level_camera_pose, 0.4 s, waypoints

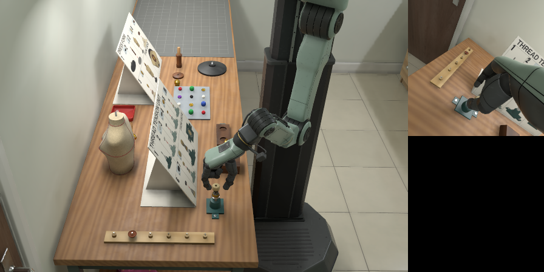R 60 1031 1090, -2 100 -5, -100 -3 -6, 20, tips 19 29 149, 20 84 150, 8 52 89, -13 48 79. Base. Camera 1163, 1 61 80, 100 -2 0
R515758522498600495400497494020t500500500i500500500m500500500r500500500 B500500500

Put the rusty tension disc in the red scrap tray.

R514759501488597480402491517020i499500501
